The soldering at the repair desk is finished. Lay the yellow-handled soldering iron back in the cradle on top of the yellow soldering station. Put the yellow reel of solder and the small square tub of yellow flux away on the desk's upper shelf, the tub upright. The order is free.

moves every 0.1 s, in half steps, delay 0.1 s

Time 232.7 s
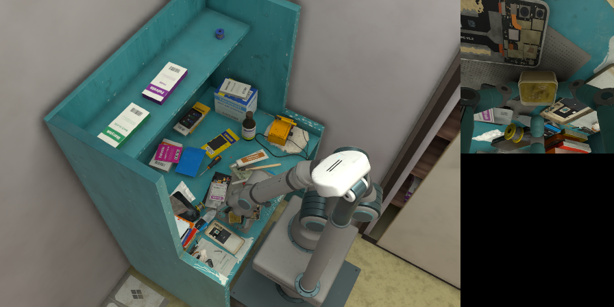C557 R501904441466594498457483411053t500463679i532520679m470517677e585756410

R498496501t500507498i493493498m504498499
R498484501
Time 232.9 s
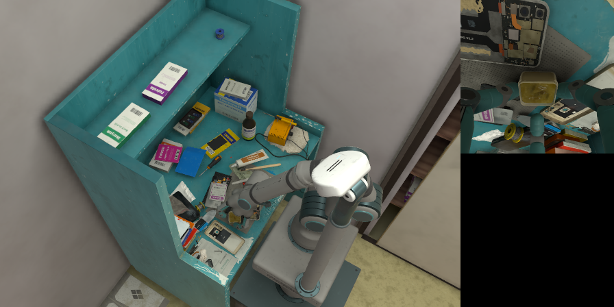C557 R501904441466594498457483411050t500464679i532520679m473515676e585756410

R500466500i494493497
R501446502500502500500
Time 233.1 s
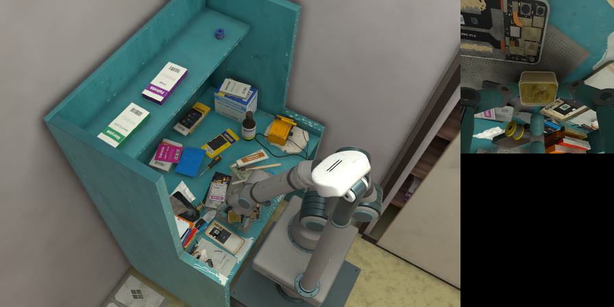C557 R501902441466594498457483411050t500464679i532520679m474515676e586755410

R501426504
R501414516500504500500
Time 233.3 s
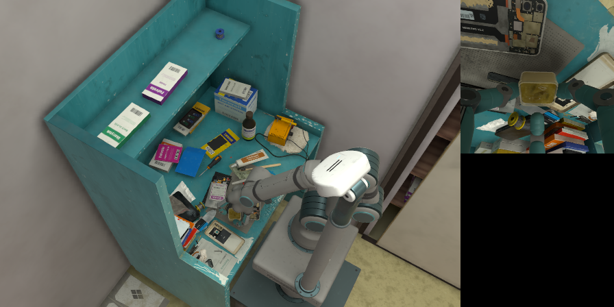C557 R501895441466594499457483412049t500464679i531521679m474515676e592754409

R504410531500508500500
R506410544500510500500i495492497
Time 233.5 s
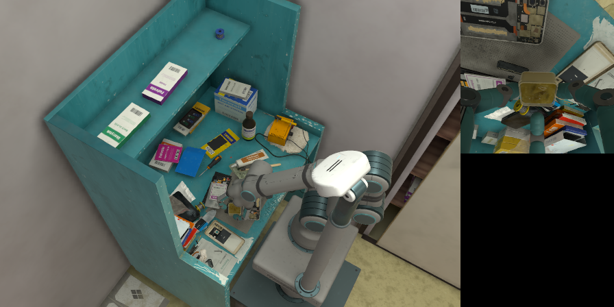C557 R501882445465594500454483413049t500464679i531521678m474515676e603755405

R508410555499512498500
R509412559501514497500
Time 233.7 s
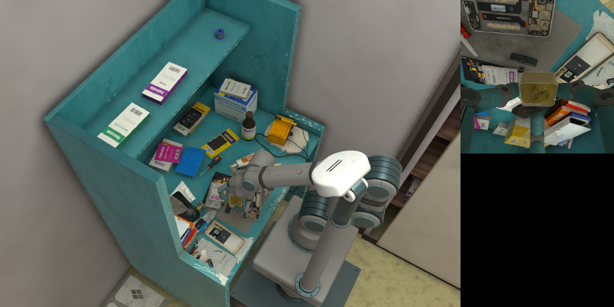C557 R502873450465594501450482415049t500464679i532520678m474515676e606755401

R507412560502514499500
R507412560500514500500
